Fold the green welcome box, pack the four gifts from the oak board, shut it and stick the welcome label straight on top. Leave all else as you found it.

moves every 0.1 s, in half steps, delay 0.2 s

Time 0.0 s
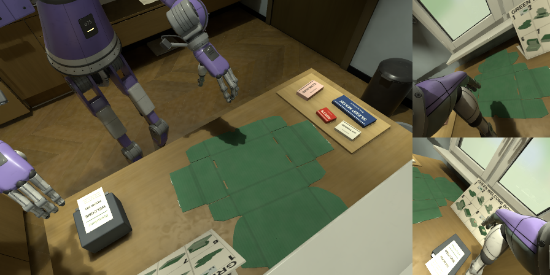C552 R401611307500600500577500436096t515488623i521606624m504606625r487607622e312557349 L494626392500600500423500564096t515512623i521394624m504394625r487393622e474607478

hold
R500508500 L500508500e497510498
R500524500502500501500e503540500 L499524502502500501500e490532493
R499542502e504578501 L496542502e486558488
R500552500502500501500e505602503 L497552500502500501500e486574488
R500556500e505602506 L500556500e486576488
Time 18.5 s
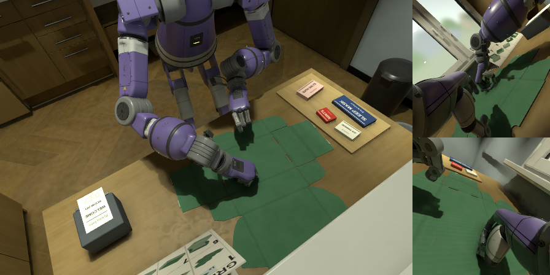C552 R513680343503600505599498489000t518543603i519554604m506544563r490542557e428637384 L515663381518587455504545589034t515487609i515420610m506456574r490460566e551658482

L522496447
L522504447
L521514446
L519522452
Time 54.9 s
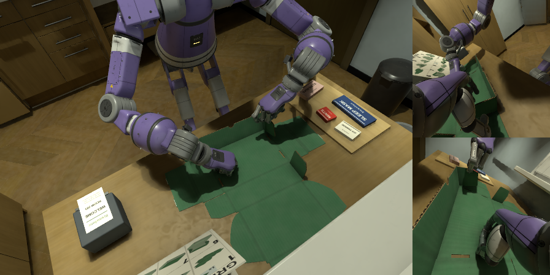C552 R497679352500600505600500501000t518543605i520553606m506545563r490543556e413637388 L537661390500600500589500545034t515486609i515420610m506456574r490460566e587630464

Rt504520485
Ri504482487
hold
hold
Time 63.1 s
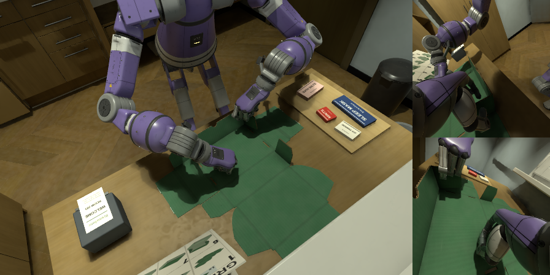C552 R497676352500600505600500501000t518543606i519552607m506545563r490543556e413636387 L519665397500600500586500552021t517479607i517430608m506457569r490458561e582637465

Lt499502499i499497502m500500503
Lt500499497
hold
hold
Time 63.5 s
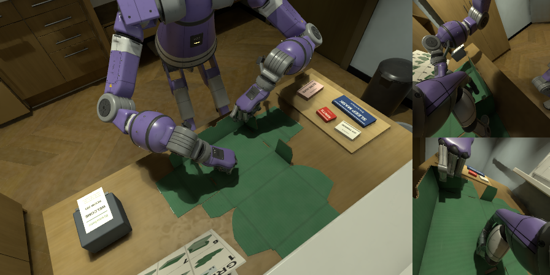C552 R497676352500600505600500501000t518543606i519552607m506545563r490543556e413636387 L519665397500600500586500552033t515486610i515420611m506457574r490459566e582637465

L500498500
L500492500
L500482500
L500468500
L504458501500498500500
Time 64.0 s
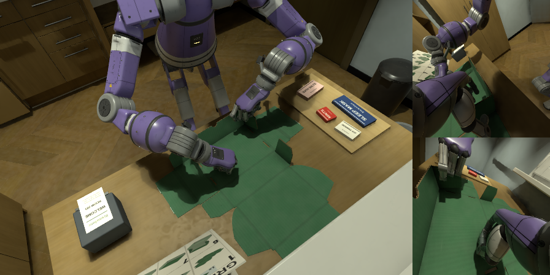C552 R497676352500600505600500501000t518543606i519552607m506545563r490543556e413636387 L519664397500600500586500552033t515486610i515420611m506457574r490459566e582637465

L513456502497494500500
L528462505496488502500
L545470512494480501500
L561484511492472501500
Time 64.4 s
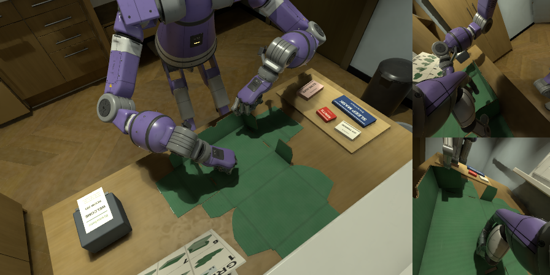C552 R497676352500600505600500501000t518543606i519552607m506545563r490543556e413636387 L521656397500600498584501554033t515486610i515420611m506457574r490459566e584634464

L577494502490468500500
L583504500489466502500
L584516503490466500500
L575534511488466499500
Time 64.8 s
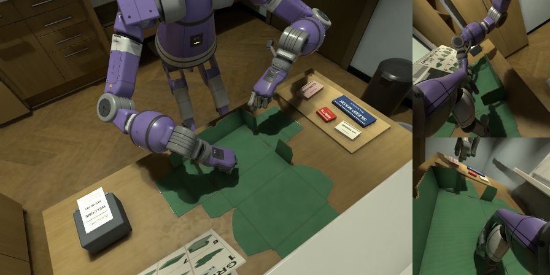C552 R497676352500600505600500501000t518543606i519552607m506545563r490543556e413636388 L535653398500600492571506570033t515486610i515420611m506457574r490459566e590628475

L567550520488468496500
L562560519489470495500
L561564511491474496500
L552556502493480495500
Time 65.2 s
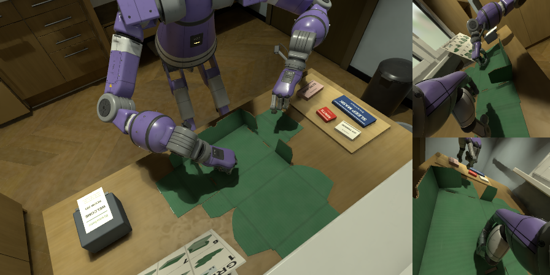C552 R497676352500600505600500501000t518543606i519552607m506545563r490543556e413636388 L552662401504599484551512585033t515486610i515420611m506457574r490459566e593619497

L539542500497488498500
L520524499498494499500
L509512501
hold
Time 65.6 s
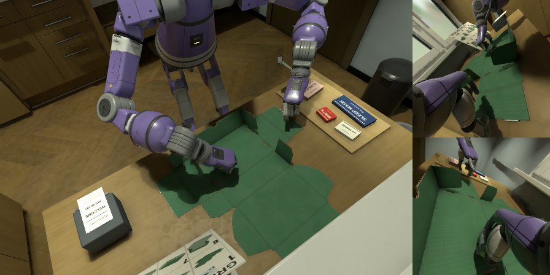C552 R497676352500600505600500501000t518543606i519552607m506545563r490543556e413636388 L560671401507598481542514590033t515486610i515420611m506457574r490459566e592619501

hold
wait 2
L501500498 B500499501
R503500500 L502500497 B499497502
L503500495500502500500 B498496504
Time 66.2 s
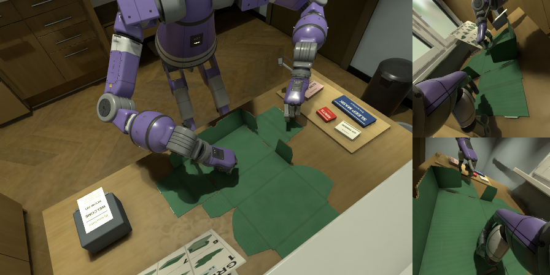C552 R497676352500600505600500501000t518543606i519552607m506545563r490543556e413636387 L561672401507598481542514590033t515486610i515420611m506457574r490459566e591619501

R503500500500502500500 L506500495 B498494505
R504500498500504500500 L509500494500504500500 B498493506
R505500496 L510500492 B497492507
R505500496500502500500 L511500491500504500500 B496491508
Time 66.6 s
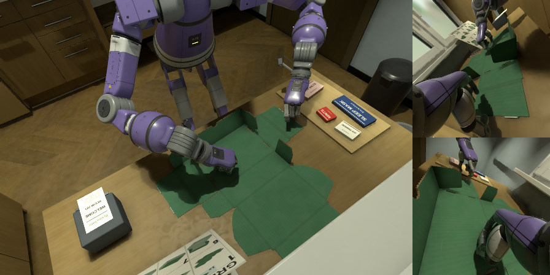C552 R498676352500600505600500501000t518543606i519552607m506545563r490543556e413636387 L561672401507598481542514590033t515486610i515420611m506457574r490459566e590619502

R506500499500504500500 L512498489 B496490509
R506500499500504500500 L514500488500504500500 B496489510
R507500497500504500500 L514500488500504500500 B496488510
R510500497500504500500 L516500487500504500500 B496486511
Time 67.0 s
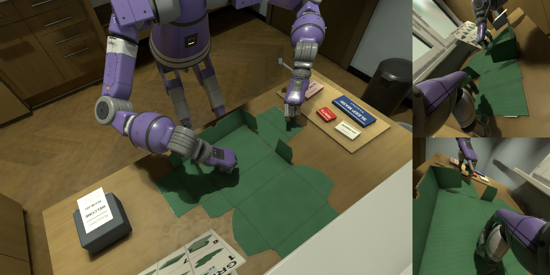C552 R498676352500600505600500501000t518543606i519552607m506545563r490543556e411636385 L561672401507598481542514590033t515486610i515420611m506457574r490459566e585618503

R510500497500506500500 L516500487500504500500 B495485512
R508500496500506500500 L516500484500506500500 B494485513
R508500496500506500500 L518500485500506500500 B494485514
R510500497500506500500 L520500485500506500500 B495485514
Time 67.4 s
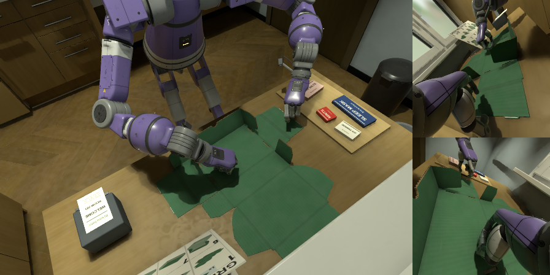C552 R497676352500600505600500501000t518543606i519552607m506545563r490543556e410636382 L560672401507598481542514590033t515486610i515420611m506457574r490459566e578618504

R510500497500506500500 L520500482500506500500 B495484514
R510500497500506500500 L520500482500506500500 B494483514
R510500497500506500500 L519500484500506500500 B494483515
R510500497 L518498485 B494484514
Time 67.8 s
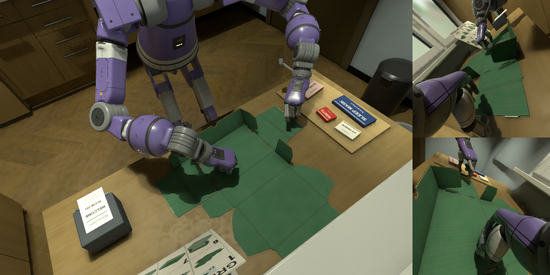C552 R498676352500600505600500501000t518543606i519552607m506545563r490543556e409637380 L561672401507598481542514589033t515486610i515420611m506457574r490459566e573619504

R512500496500504500500 L521500483500504500500 B494484514
R511500495500506500500 L520500485500506500500 B495484514
R508500496500506500500 L518500485500506497500 B495485514
R508500496500506500500 L518500485498504499500 B495485513
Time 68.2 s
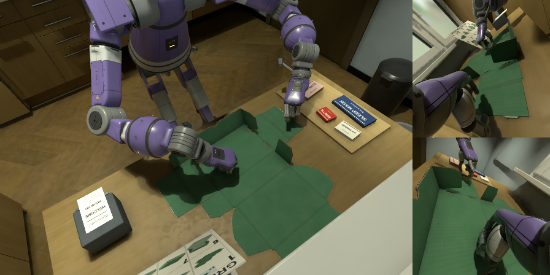C552 R498676352500600506600500501000t518543606i519552607m506545563r490543556e407637377 L561672401507598481542514590033t515486610i515420611m506457574r490459566e565621504

R508500499500506500500 L518502485500504500500 B495486512
R508500499 L516498487500504500500 B495486511
R510500497500504500500 L515500486500506500500 B495487511
R507500497 L515500489 B495488511
